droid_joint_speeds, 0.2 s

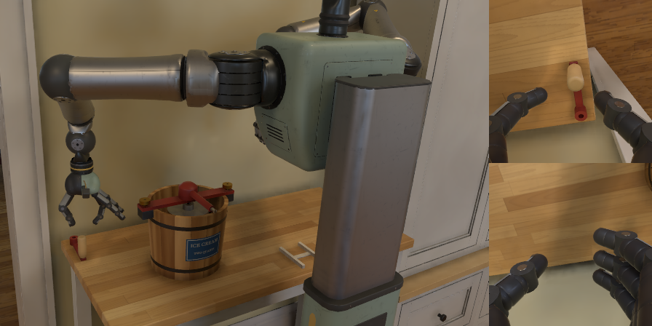R joints 114 36 -114 124 -72 11 92, 435 -154 329, 1 1 -100, 11 99 1, 44, tips 0 -32 145, 23 30 147, 0 30 146, -23 29 147. L joints 87 57 -117 86 -61 0 14, 514 427 134, -1 1 -100, 25 97 1, 45, tips 0 32 145, 23 -102 129, 0 -30 146, -23 -103 129. Torso joints 852. Base. Camera -790 783 806, 78 -53 -35, -54 -84 6

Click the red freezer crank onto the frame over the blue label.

[0.00, 0.00, 0.00, 0.00, 0.00, 0.00, 0.00, 0.65, 0.000, 0.000, 0.000, 0.000, 0.000, 0.000, 0.000, 0.000, 0.000, 0.000, 0.000, 0.000, -0.23, -0.06, 0.12, -0.16, 0.06, -0.02, 0.66, 0.64, 0.000, 0.000, 0.000, 0.000, 0.000, 0.000, 0.000, 0.000, 0.000, 0.000, 0.000, 0.000, 0.000, 0.000, 0.000, 0.00]
